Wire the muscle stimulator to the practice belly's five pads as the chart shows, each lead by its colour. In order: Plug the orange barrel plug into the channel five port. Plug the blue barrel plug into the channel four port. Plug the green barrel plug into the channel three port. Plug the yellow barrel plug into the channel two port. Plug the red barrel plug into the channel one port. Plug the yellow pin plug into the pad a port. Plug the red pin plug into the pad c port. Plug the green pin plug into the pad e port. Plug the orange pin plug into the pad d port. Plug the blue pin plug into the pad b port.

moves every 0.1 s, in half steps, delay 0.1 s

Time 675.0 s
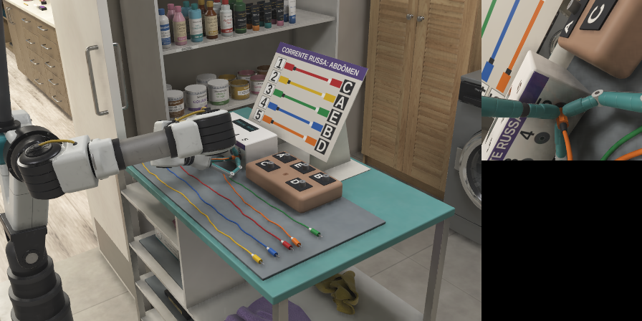C526 R492699654578532554474595482008t500491663i508504666m488506665e476630550

R499494501
hold
Ri486493493
hold
Rm513493494
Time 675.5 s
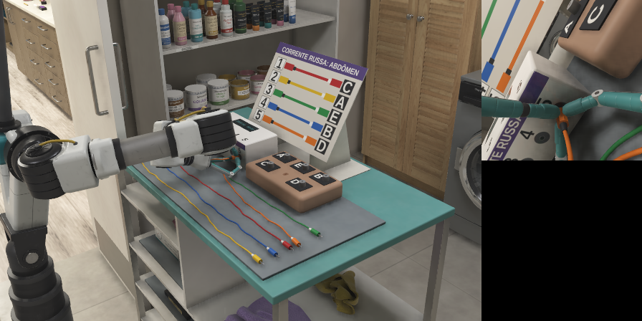C526 R492699654578532553474595482007t500491664i508503666m488506666e476630550

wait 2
Rt500502499i490495495m510495496
Rt500497501i498500498m504499499
Rt500493504i505504501m498502502
Rt500493504i507505501m497503502
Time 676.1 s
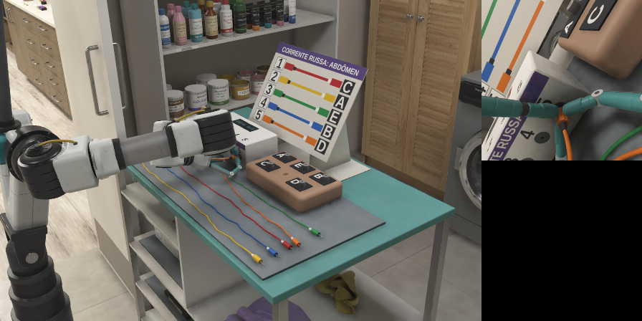C526 R492699654578531553474595483009t500489664i509504666m489506666e476630550

Ri506506502m496503502
Ri503503501
R496502501i501501500m499500500
R496504501i500499500e499498504
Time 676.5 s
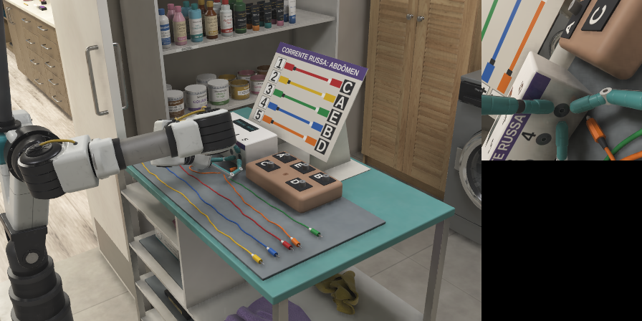C526 R492699654579531553474595483022t500483668i515509668m485509668e476630550

R490508499e497496508
R484506493e497494508
R482504493e497496508
R487502496
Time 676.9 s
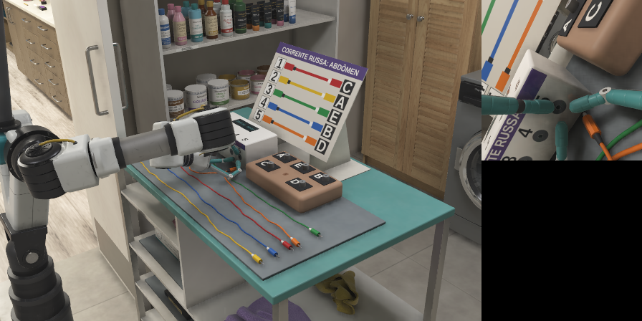C526 R491700654579531553474595483022t500483668i515508668m485509668e475629552

hold
hold
hold
Rt500496500i503502500m497502500
hold
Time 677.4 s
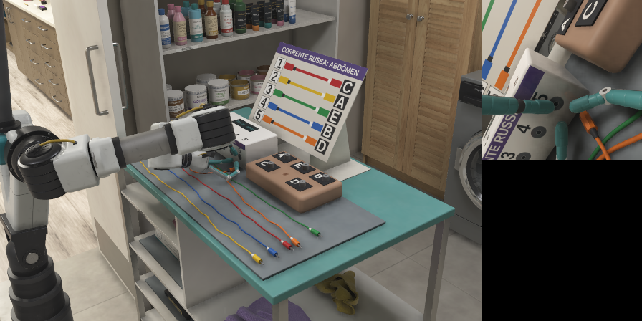C526 R490701654579532553474595482022t500483668i515509668m485509668e475629552

hold
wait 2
R496498499
R494496497
R487496493
